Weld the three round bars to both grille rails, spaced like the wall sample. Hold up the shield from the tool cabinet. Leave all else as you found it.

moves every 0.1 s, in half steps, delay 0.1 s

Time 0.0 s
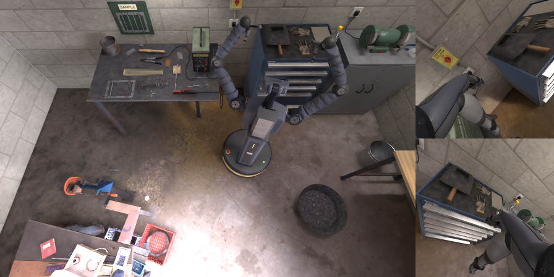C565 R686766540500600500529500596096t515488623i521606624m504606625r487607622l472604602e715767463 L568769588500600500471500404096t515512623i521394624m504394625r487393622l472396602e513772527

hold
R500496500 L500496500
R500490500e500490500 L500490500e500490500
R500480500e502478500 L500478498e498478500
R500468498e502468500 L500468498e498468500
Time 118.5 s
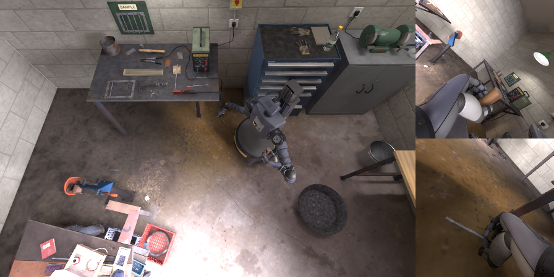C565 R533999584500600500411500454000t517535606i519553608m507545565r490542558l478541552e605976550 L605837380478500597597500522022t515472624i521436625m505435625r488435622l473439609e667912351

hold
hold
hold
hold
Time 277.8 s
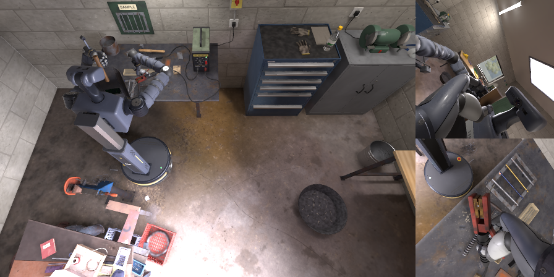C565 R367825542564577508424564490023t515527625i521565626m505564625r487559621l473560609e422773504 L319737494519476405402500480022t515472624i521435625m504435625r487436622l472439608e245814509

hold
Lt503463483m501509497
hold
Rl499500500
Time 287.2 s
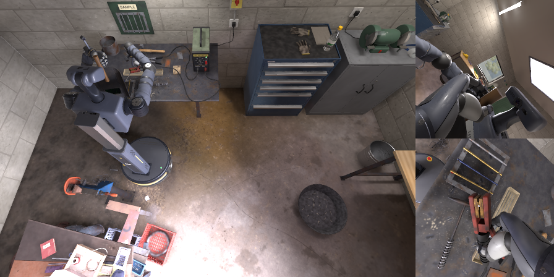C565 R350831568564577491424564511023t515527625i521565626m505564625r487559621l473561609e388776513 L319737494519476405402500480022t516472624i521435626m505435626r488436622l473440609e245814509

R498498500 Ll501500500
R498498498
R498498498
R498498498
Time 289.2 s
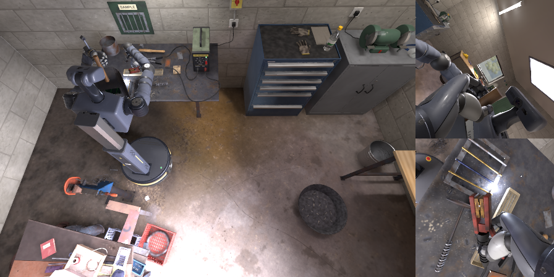C565 R348833569564577492424564511023t515527625i521565626m503564625r488559622l473561609e386777513 L319737494519476405402500480022t516472624i521435626m505435626r488436622l473440608e245814509

R498500500
hold
hold
R498498498
hold
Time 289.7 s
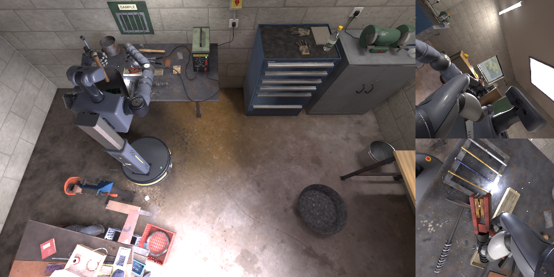C565 R348833569564577491424564511023t515527625i521565626m503564625r488559622l473561609e386777513 L319737494519476405402500480022t516472624i521435626m505435626r488436622l473440608e245814509

R504488497
R507478495
R503466493
R490462489
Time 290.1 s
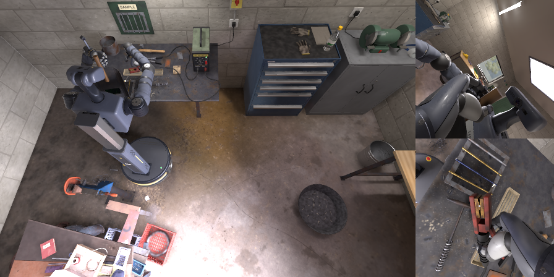C565 R349831568564577491424564511023t515527625i521565626m503564625r488559622l473561609e388775513 L319737494519476405402500480022t516472624i521435626m505435626r488436622l473440608e245814509

R463470483
R442486479 Li499521492l499501500
R449508482
R472522488
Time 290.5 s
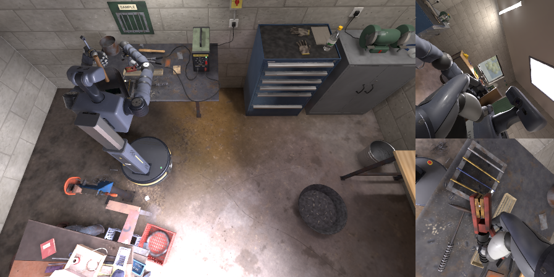C565 R342826566564577492424564511023t515527625i521565626m503564625r488559622l473561609e384774513 L319737494519476405402500480022t516472624i521435626m505435626r488436622l473440608e245814509

R491518495t499525492i500486496m501492497r500497499
hold
hold
hold
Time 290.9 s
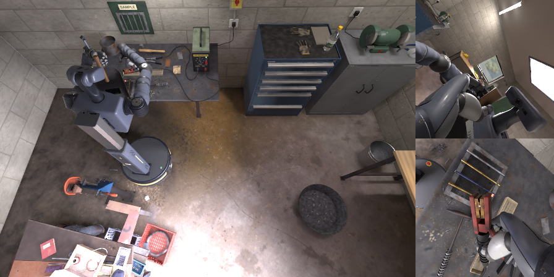C565 R338830564564577491424564511023t515527625i521565626m504565625r488559622l473561609e382776513 L319737494519476405402500480022t516472624i520435626m505435626r488436622l472441608e245814509

hold
Rt499524492m500492496
hold
hold
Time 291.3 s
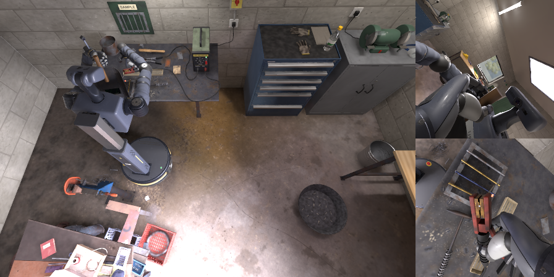C565 R338830564564577491424564511023t515527625i521565626m503564625r488559622l473561609e382776513 L319737494519476405402500480022t516472624i520435626m505435626r488436622l472441608e245814509

hold
R491500509
R486504516
R484508517
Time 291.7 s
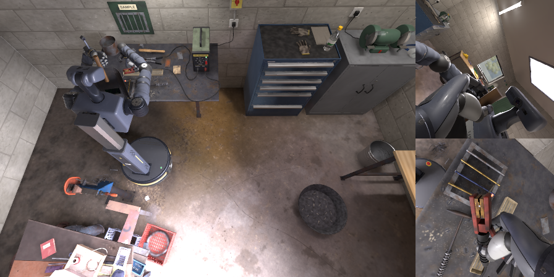C565 R337830566564577491424564511023t515527625i521565626m503565625r488558622l473561609e378776513 L319737494519476405402500480022t516472624i520435626m505435626r488436622l472441608e245814509

R488510512
R491508505
R494506503
R496504501
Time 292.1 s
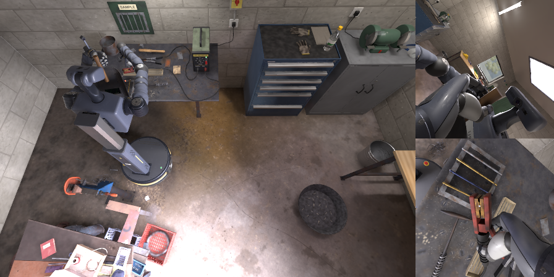C565 R335833568564577491424564511023t515527625i521565626m503565625r488558622l473561609e373777513 L319737494519476405402500480022t516472624i520435626m505435626r488436622l472441608e245814509

hold
R498498498
R498498498 Lt502464485m500509496l501501500
R498498498
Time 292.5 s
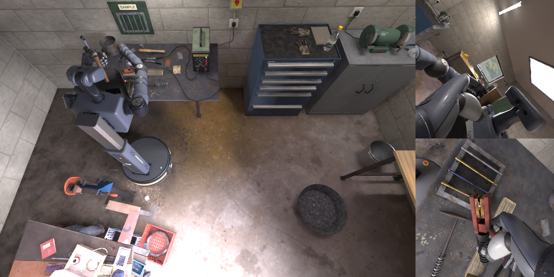C565 R335833568564577491424564511023t515527625i521565626m503565625r488558622l473561609e373777513 L319737494519476405402500480022t516472624i520435626m505435626r488436622l472441608e245814509

R498498500
R496498501
R496500499
hold
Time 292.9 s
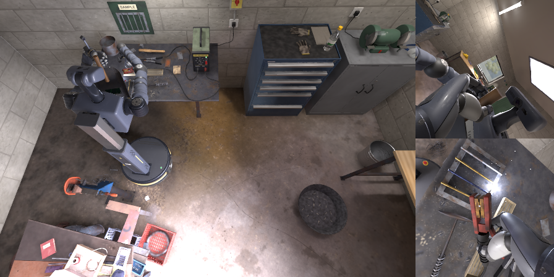C565 R334834569564577491424564511023t515527625i521565626m503565625r488558622l473561609e372778512 L319737494519476405402500480022t515472624i520435625m504435625r488436622l472441609e245814509

R498498498
hold
R496498499
hold
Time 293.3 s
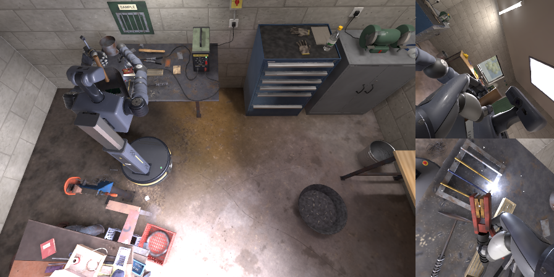C565 R334834568564577491424564511023t515527625i521565626m503564625r488558622l473561609e371778512 L319737494519476405402500480022t515472624i520435625m504435625r488436622l472441609e245814509

R498498500
R498498500
hold
R498498498
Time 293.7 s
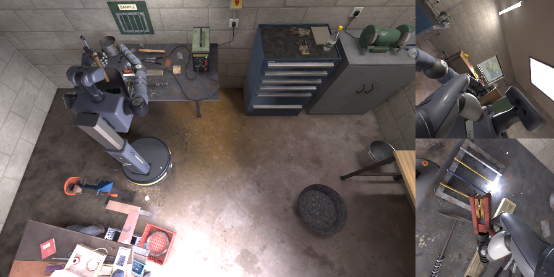C565 R333835569564577491424564511023t515527625i521565626m503565625r488558622l473561609e370778512 L319737494519476405402500480022t515472624i520435625m504435625r488436622l472441609e245814509

R498500498
hold
R498498500
R498498500
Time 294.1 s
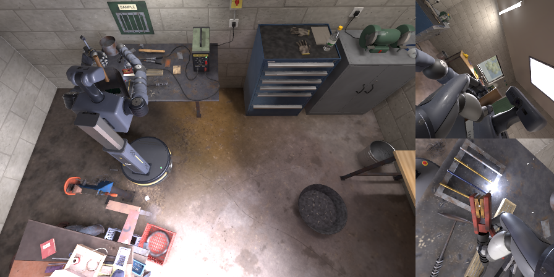C565 R333835569564577491424564511023t515527625i521565626m503565625r488558622l473561609e370778512 L319737494519476405402500480022t515472624i520435625m504435625r488436622l472441609e245814509

hold
R498498498
R498498500
R498500500
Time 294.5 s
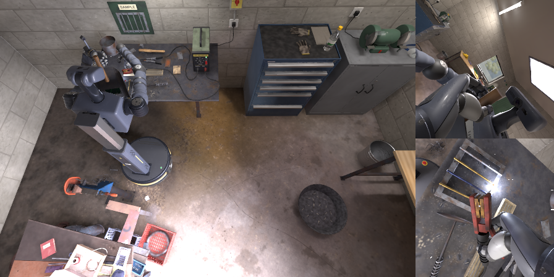C565 R333835569564577491424564511023t515527625i521565626m503565625r488558622l473561609e370778512 L319737494519476405402500480022t515472624i520435625m504435625r488436622l472441609e245814509

hold
R498498498
R498498498
hold
R498498498
R498498500
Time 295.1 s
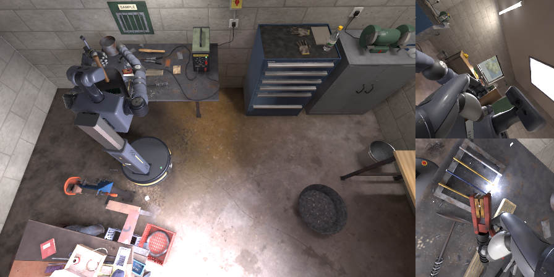C565 R333836569564577491424564511023t515527625i521565626m503565625r488558622l473561609e369779512 L319737494519476405402500480022t515472624i520435625m504435625r488436622l472441609e245814509

R498500500
hold
R498498498
R498498498
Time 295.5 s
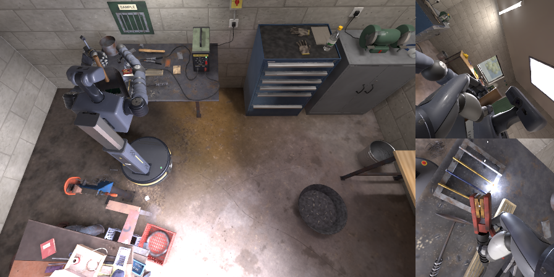C565 R332836569564577491424564511023t515527625i521565626m503565625r488558622l473561609e368779512 L319737494519476405402500480022t515472624i520435625m504435625r488436622l472441609e245814509

hold
R498498500
R498498500
R498500498
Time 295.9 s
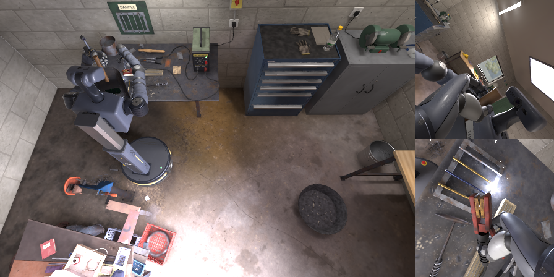C565 R332837569564577491424564511023t515527625i521565626m503564625r488558622l473561609e368779512 L319737494519476405402500480022t515472624i520435625m504435625r488436622l472441609e245814509

R500498498t498524492m501492497r501496498 Lt504464485m500509497l499501500
R504488497
R510476496
R516466496e529480506
